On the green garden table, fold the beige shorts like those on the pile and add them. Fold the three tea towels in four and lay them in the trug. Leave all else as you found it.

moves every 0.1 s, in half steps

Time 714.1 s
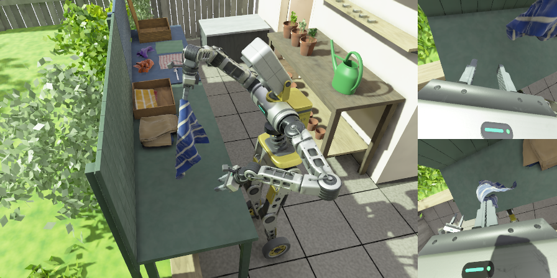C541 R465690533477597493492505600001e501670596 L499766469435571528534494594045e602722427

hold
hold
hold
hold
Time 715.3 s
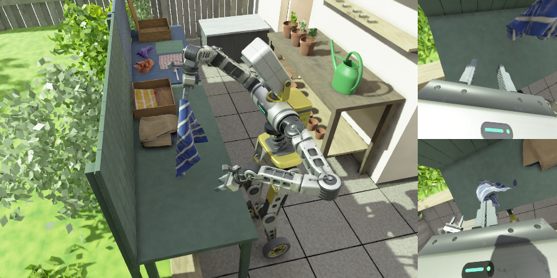C541 R465690533477597493492505600001e501670596 L499766469435571528534494594045e602722427

hold
hold
hold
hold
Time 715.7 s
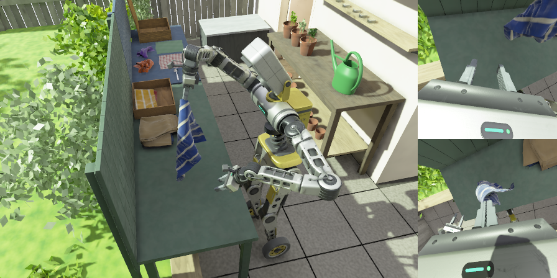C541 R465690533477597493492505600001e501670596 L499766469435571528534494594045e602722427

hold
hold
hold
hold
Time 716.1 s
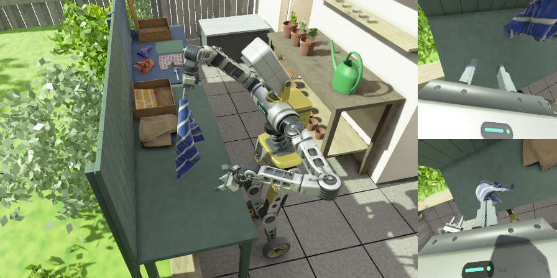C541 R465690533477597493492505600001e501670596 L499766469435571528534494594045e602722427

hold
hold
hold
hold
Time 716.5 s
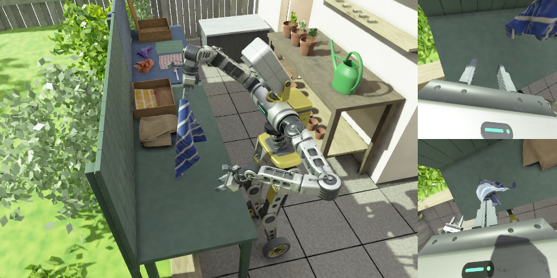C541 R465690533477597493492505600001e501670596 L499766469435571528534494594045e602722427

hold
hold
hold
hold
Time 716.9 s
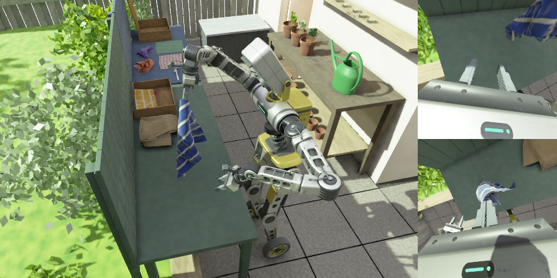C541 R465690533477597493492505600001e501670596 L499766469435571528534494594045e602722427

hold
hold
hold
hold
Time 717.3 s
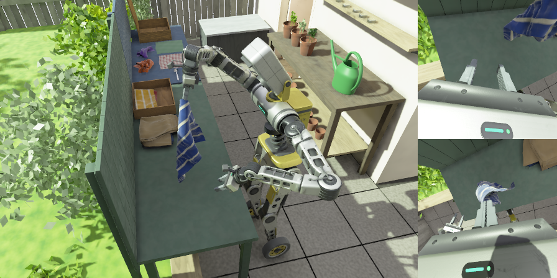C541 R465690533477597493492505600001e501670596 L499766469435571528534494594045e602722427

hold
hold
hold
hold
